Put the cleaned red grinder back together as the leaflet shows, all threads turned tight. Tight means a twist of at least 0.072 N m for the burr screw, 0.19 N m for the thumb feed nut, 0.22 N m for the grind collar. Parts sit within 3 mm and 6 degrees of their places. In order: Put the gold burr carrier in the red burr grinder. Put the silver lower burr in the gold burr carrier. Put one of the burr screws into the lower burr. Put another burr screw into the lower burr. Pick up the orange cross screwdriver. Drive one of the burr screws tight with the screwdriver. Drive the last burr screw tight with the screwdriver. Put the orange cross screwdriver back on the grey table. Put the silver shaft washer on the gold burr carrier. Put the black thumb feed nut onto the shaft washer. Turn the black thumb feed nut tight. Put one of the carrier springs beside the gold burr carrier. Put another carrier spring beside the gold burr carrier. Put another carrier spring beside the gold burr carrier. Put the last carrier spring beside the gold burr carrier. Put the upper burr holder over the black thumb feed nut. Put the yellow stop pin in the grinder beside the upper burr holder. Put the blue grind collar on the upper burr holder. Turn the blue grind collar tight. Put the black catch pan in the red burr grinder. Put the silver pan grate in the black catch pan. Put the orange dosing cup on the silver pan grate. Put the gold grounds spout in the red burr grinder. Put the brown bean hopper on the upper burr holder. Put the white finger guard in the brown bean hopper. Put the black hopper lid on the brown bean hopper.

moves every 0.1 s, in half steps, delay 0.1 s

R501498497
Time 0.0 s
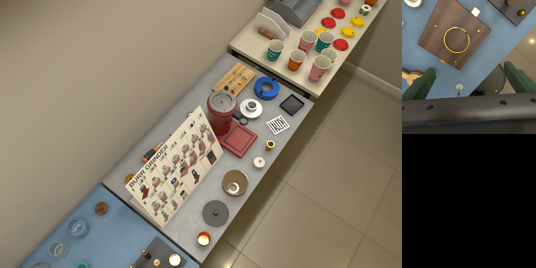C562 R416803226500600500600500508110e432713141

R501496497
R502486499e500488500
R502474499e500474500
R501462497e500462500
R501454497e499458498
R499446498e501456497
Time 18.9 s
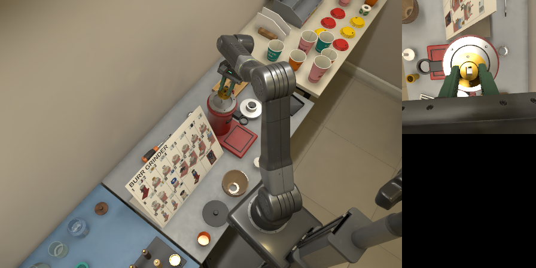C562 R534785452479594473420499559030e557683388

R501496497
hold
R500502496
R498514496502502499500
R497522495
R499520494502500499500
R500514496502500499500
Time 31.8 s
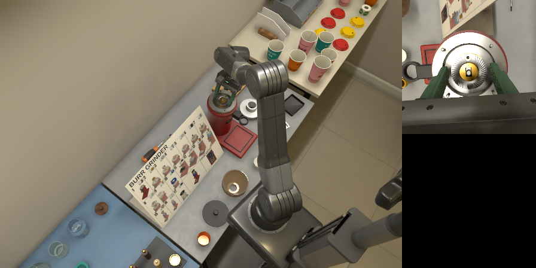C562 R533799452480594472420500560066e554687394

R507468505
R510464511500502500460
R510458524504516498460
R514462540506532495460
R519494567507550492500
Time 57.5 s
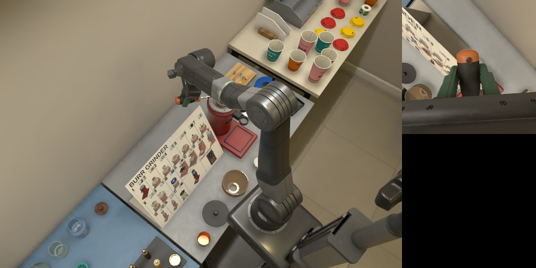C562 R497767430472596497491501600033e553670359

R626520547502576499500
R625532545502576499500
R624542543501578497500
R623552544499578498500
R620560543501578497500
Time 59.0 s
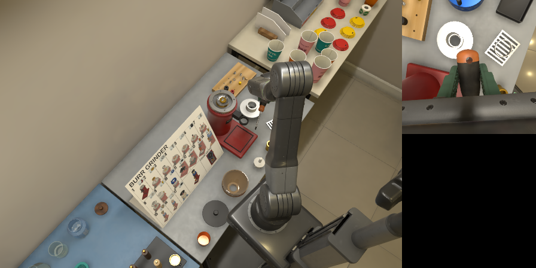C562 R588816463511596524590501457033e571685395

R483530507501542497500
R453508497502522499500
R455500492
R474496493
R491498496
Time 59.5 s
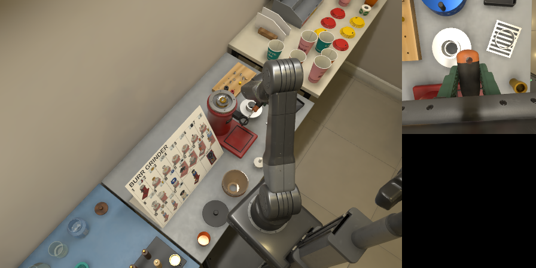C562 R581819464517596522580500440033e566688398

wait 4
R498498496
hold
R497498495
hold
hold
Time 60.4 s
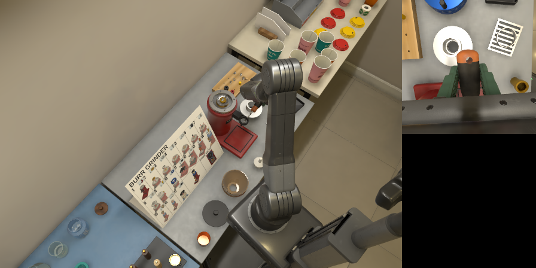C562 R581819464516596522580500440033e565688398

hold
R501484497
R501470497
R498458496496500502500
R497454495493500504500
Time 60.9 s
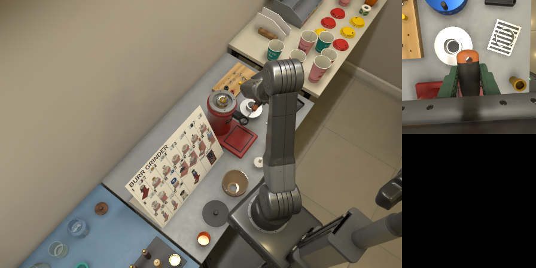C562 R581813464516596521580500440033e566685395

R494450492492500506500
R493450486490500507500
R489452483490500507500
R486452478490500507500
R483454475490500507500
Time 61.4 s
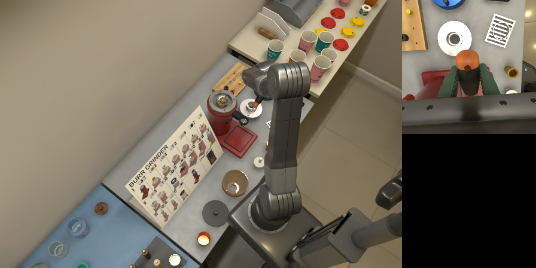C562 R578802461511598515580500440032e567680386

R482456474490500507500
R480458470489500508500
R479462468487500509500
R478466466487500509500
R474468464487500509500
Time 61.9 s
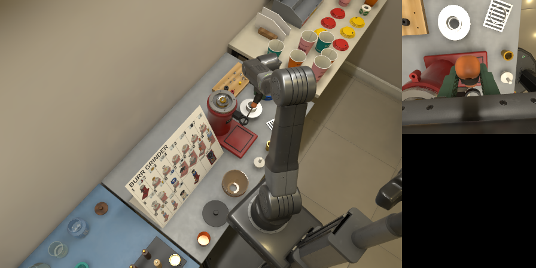C562 R573792454505600506580500440031e568675378

R472470460487500509500
R471474459489500508500
R471480459492500506500
R472484460
R473488462
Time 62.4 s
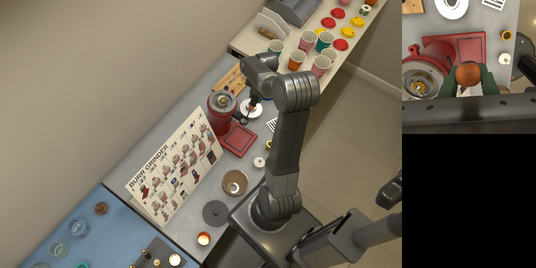C562 R566786444499600500580500440032e567671371

R478492466
R484496474
R487496480
hold
R496498493
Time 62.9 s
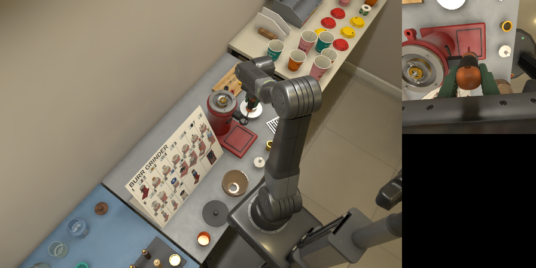C562 R562785439500600500580500440031e567670366

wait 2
R504480503498498501500
R509456509498492501500
R508424507498478501500
R504404503500462500500
R500384500501446502500
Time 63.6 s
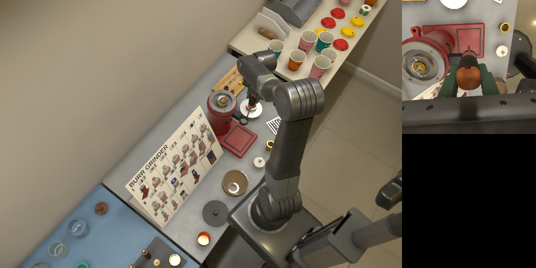C562 R563774440499600498586500450031e569668360

R497374499501436502500
R497370499500428500500
R496370500500422500500
R495374503500418500500
R493378504501416502500
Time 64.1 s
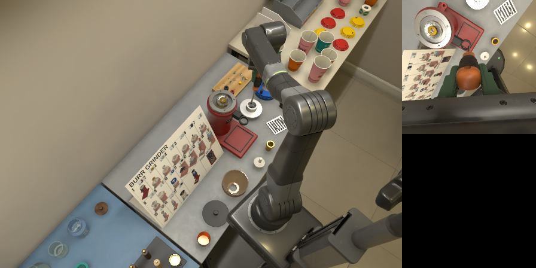C562 R562741441499600499599501512031e571665350

R491384505501414502500
R488390504500414500500
R484398508502414499500
R479406511501414502500
R472430515501414502500
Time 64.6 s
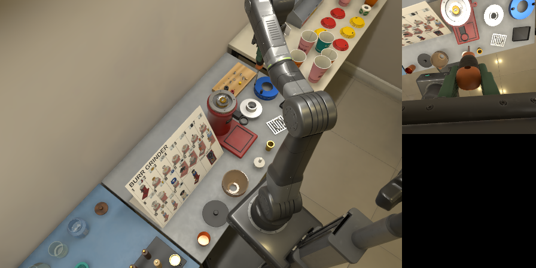C562 R559711443499600499561501579031e570666353

R464460521501414502500
R460506523500414500500
R460546523500414500500
R463572520501412502500
R466582518502412504500
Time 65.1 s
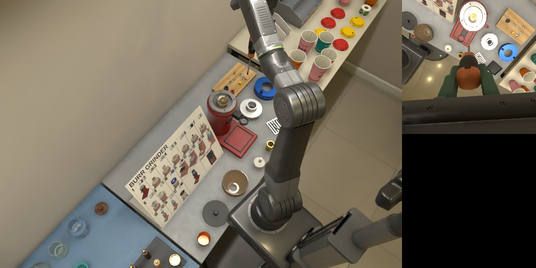C562 R549712449499600498477502597031e566668360

R470590516503414501500
R472596515503414501500
R469600514501414502500
R469602514501414502500
R470598516501418502500
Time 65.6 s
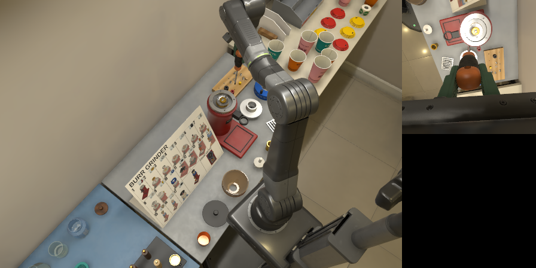C562 R541739454499600498414500551031e562670365

R473588514501424502500
R483566507501446502500
R494542501503470501500
R499516498503486501500
R501504497500496500500
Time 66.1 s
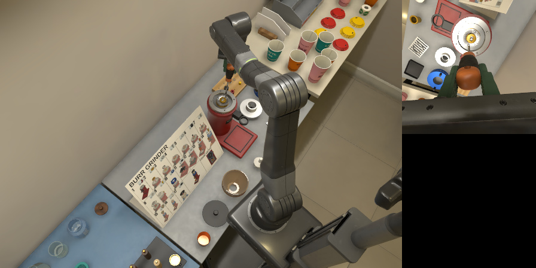C562 R537755456499600499401499512031e559672370

hold
R501498497502500499500
hold
hold
hold
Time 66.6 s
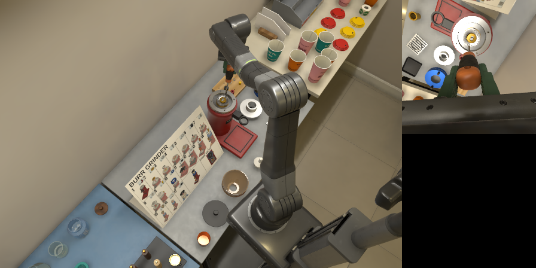C562 R537755456499600500401500511031e559672370

hold
R501500497
R501504497
R501508497
R501508497
R501508497
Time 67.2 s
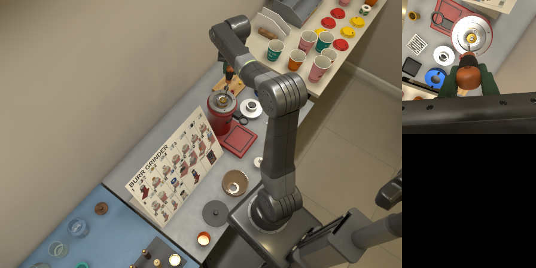C562 R537757456499600500401500511031e559672370

R501510497
R501510497
R501508497
R499506498
R498506496
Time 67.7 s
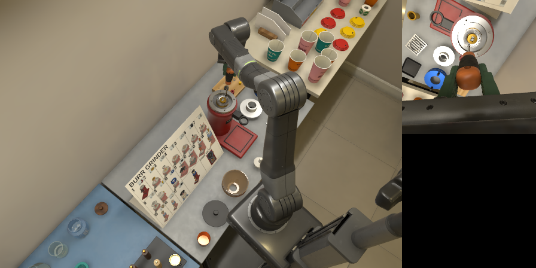C562 R537759456500600500401500511031e558673371

R501498497500500500500
R501498497
hold
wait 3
R498500496
R498502496500508500500
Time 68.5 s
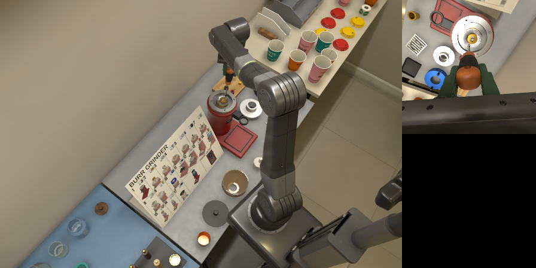C562 R537759456500600500401500511031e558673371

R499504498500550500500
R499504498501596502500
R499504498501616502500
R499504498500620500500
R499502498500622500500
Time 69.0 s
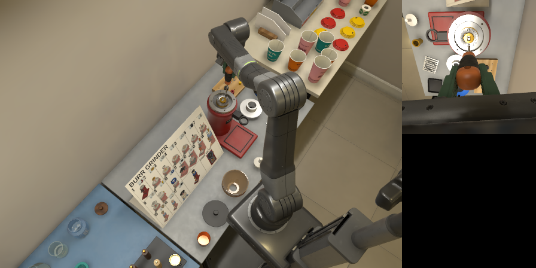C562 R536759456500600500429500571031e558673371

R499502498500622500500
R499502498500622500500
R500502500500622500500
R502502499500622500500
R502502499498620501500
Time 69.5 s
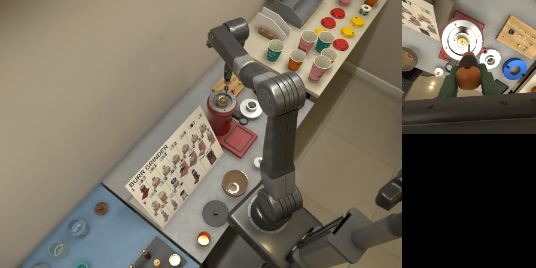C562 R536759457500600500533499594031e558673371

R501502497500620500500
R501502497500622500500
R503502496500622500500
R503502496499622503500
R503502496499622503500
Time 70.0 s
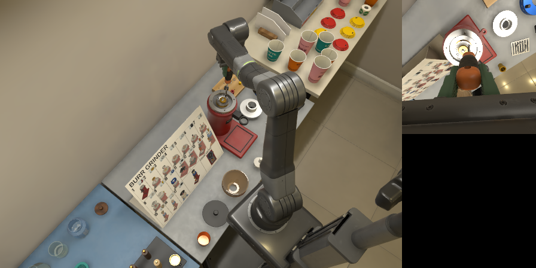C562 R537759457500600501600500501031e558673371

R501502497498622501500
R501502497498622501500
R500502496498622501500
R502502495501620502500
R502502495501620502500
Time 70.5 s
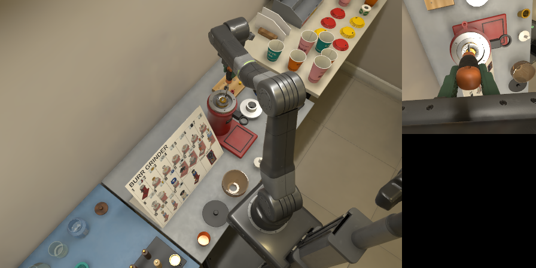C562 R537759457501600500555500416031e558673371

R500502496501622502500
R500500496498614501500
R498494496500572500500
R500488496501520502500
R501486497501456502500
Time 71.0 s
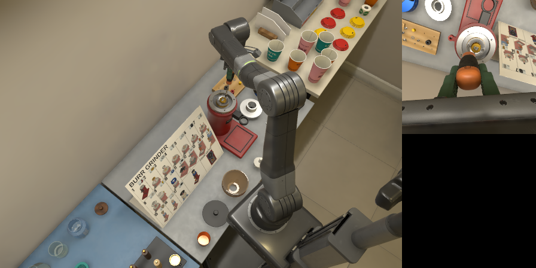C562 R537759457501600500472500404031e558673370

R502492499500406500500
R500498500500384500500
R499498498500380500500
R499498498500380500500
R499498498500380500500
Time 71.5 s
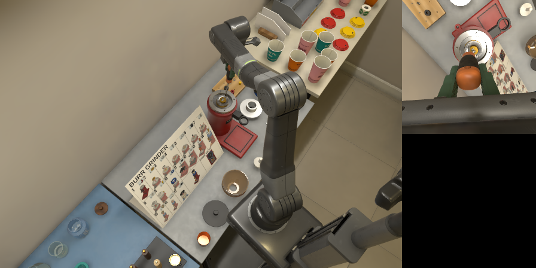C562 R537758457500600500566500425031e558673371

R499498498500380500500
R501498497500380500500
R500498496500380500500
R500498496500380500500
R498498496500380500500
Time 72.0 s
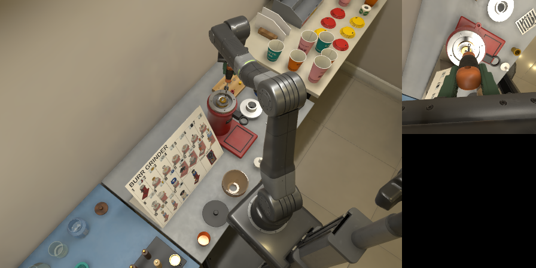C562 R536758457500600500599500515031e558673371

R499498498500380500500
R500498496502380499500
R500498496502380499500
R500496496500378500500
R500498496500378500500
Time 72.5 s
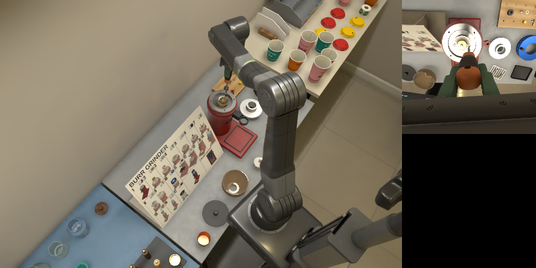C562 R536758457500600500531500595031e558673371

R503498496500380500500
R502498495500380500500
R503498496500380500500
R500498496500380500500
R501498497500380500500
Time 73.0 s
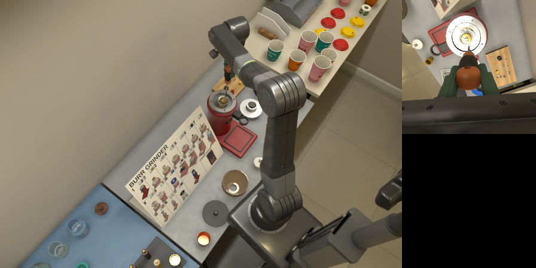C562 R536758456500600500421500561031e558673370

R503498496501388502500
R503498496501428502500
hold
hold
hold
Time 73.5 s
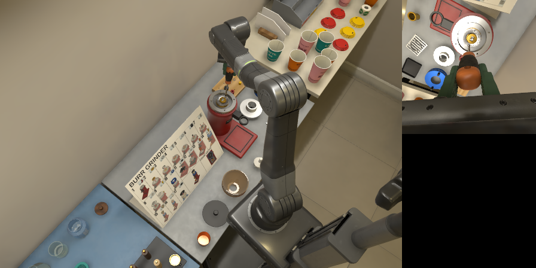C562 R536758456500600500401500511031e558673370

R501504497
R501510497500508500500
R501508497500548500500
R499502498500592500500
R499500498500616500500
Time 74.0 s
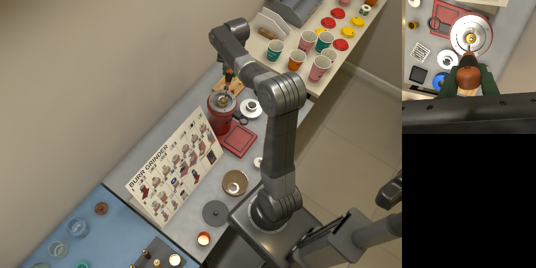C562 R536759456500600500410500545031e558673371

R499500498500620500500
R499500498500620500500
R499500498500620500500
R499500498500620500500
R501500497500620500500
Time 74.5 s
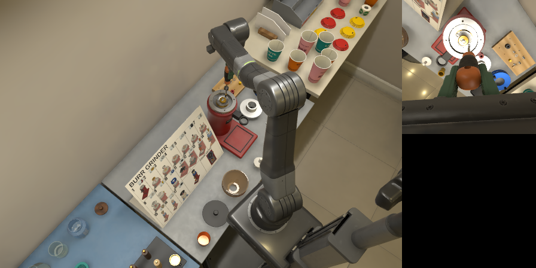C562 R536759457500600500500500600031e558673371

R502500499500620500500
R502500499500622500500
R502500499498622501500
R501500497500620500500
R503500496500620500500
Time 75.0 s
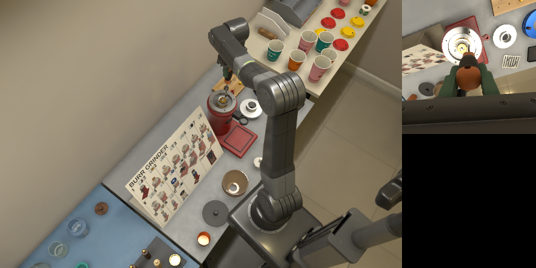C562 R536759457500600501594499534031e558673371

R503500496500620500500
R503500496498620501500
R503500496498620501500
R502500495498620501500
R502500495500620500500
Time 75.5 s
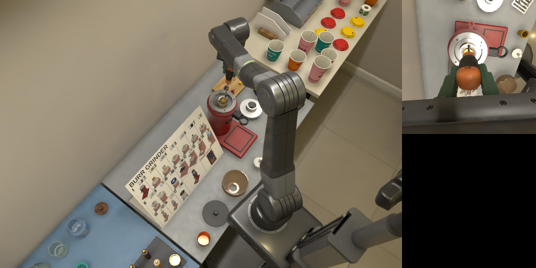C562 R537759457500600500579500439031e558673371

R500500496500622500500
R500500496501622502500
R500500496501620502500
R500500496501612502500
R500492496501570502500
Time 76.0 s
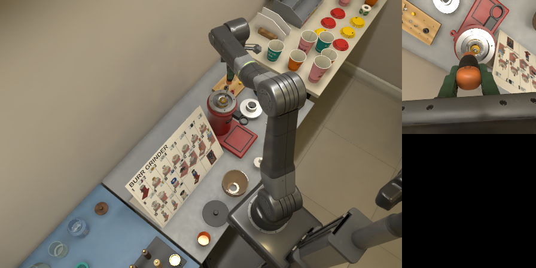C562 R537759457501600500482500402031e558673371

R501486497501518502500
R501486497500456500500
R502492499500406500500
R500498500500384500500
R500498500500380500500
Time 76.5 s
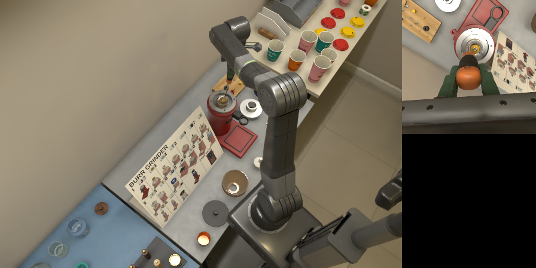C562 R537758457500600500527500404031e558673370

R499498498500380500500
R499498498500380500500
R499498498499380498500
R498498496499380498500
R498498496500380500500
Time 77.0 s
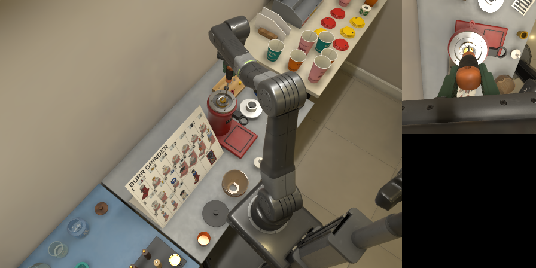C562 R536758457500600500598500482031e558673371

R500498496500380500500
R501498497500380500500
R500498496500380500500
R500498496500380500500
R500498496500380500500
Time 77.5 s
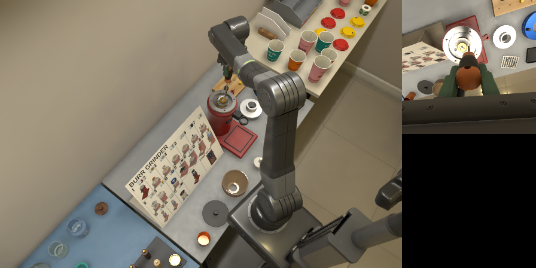C562 R536758457500600500560500580031e558673371

R500498496500378500500
R500498496500378500500
R500496496500380500500
R502496495500380500500
R503498496500380500500
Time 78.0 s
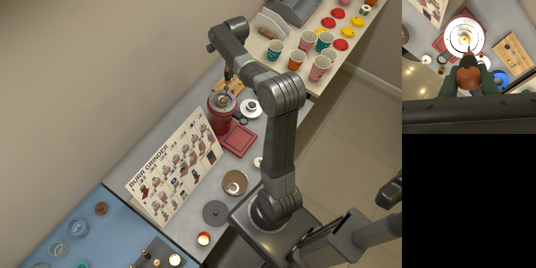C562 R536758456500600500445500583031e558673370

R503498496500380500500
R501498497501380502500
R503498496501388502500
R503498496500428500500
hold
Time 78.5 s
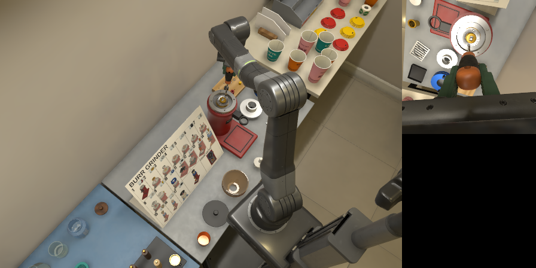C562 R537758456500600500401500513031e558673370

hold
hold
R501506497
R501512497500508500500
R501510497500548500500
R500502496502592499500
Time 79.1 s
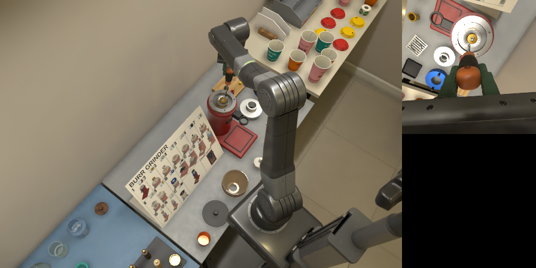C562 R536759457500600500403500526031e558673371

R498500496502616499500
R499500498500620500500
R500502500500620500500
R502502499500620500500
R501500497500620500500
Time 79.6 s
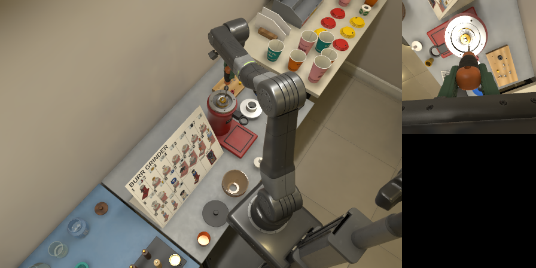C562 R536759457500600500478500598031e558673371

R502500499500622500500
R502500499500622500500
R502502499500620500500
R501500497500620500500
R501500497498620501500
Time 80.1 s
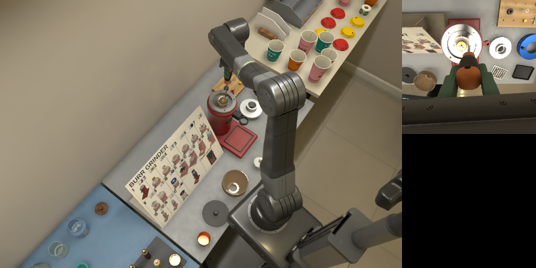C562 R536759457500600501571499571031e558673371

R504500498498620501500
R503502496498620501500
R503500496500620500500
R502500495500620500500
R503500496498622501500
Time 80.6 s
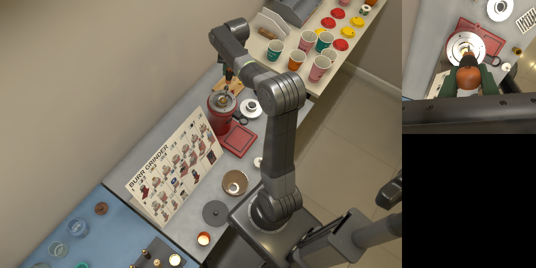C562 R537759457500600501595500468031e558673371

R503502496498622501500
R500500496500620500500
R499500494500620500500
R500500496500620500500
R500500496501612502500
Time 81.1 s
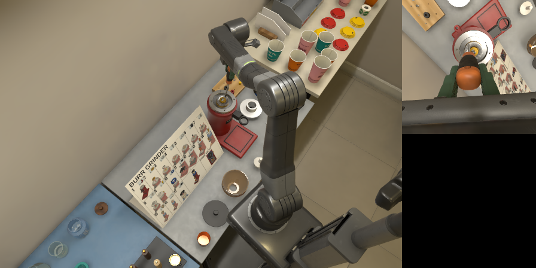C562 R537759457501600500513500401031e558673371

R500494496501572502500
R501486497501518502500
R501486497500454500500
R501492497500406500500
R500496500500384500500
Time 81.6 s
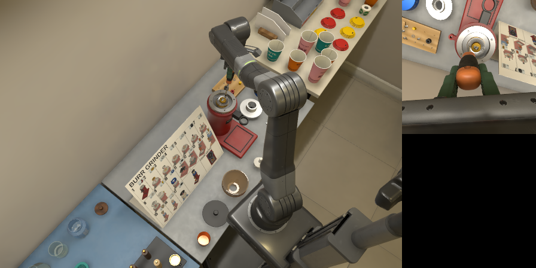C562 R537758457500600500506500400031e558673370

R500498500500380500500
R499498498500380500500
R499498498500380500500
R501498497500380500500
R501498497499380498500
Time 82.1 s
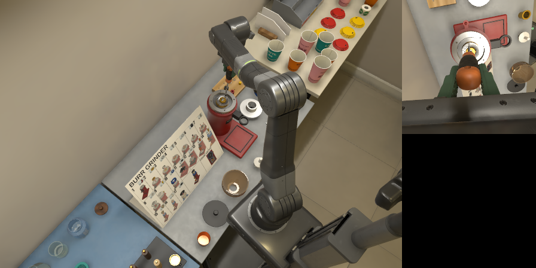C562 R537758457500600500592500461031e558673371

R498498496499380498500
R498498496500380500500
R500498496500380500500
R500498496500380500500
R498498496500380500500
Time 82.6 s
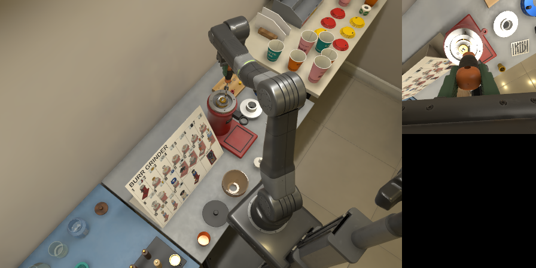C562 R536758457500600500576500565031e558673371

R501498497500380500500
R500498496500380500500
R502498495500380500500
R500498496500380500500
R501498497500380500500
